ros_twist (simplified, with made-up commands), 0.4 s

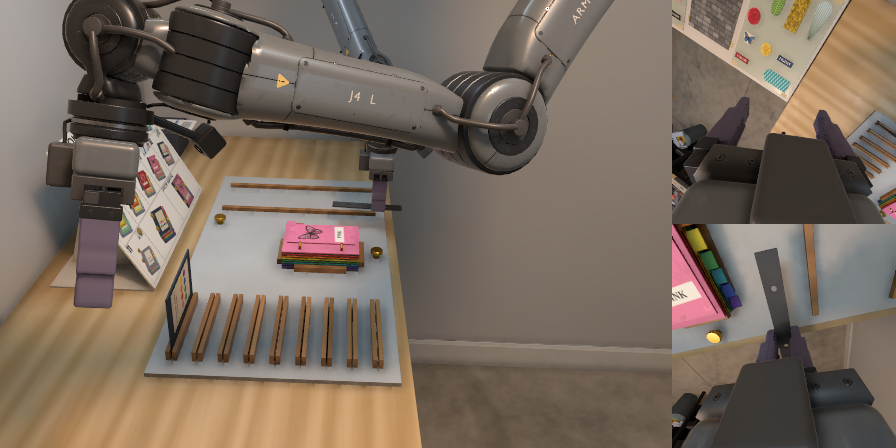R 33 -267 888, 0 0 -100, -49 -87 0, 21. L 635 266 1177, 25 28 -93, -12 -94 -31, 94. Base. Camera 657 779 1496, -39 -78 -48, -90 43 4

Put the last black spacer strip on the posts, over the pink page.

right_twist: {linear: {x: 0.200, y: 0.145, z: 0.054}, angular: {x: 0.00, y: -0.01, z: 0.08}}
right_gripper: {position: 0.000}
left_twist: {linear: {x: 0.000, y: 0.000, z: 0.000}, angular: {x: 0.00, y: 0.00, z: 0.00}}
left_gripper: {position: 0.094}
cmd_vel: {linear: {x: 0.000, y: 0.000}, angular: {z: 0.000}}
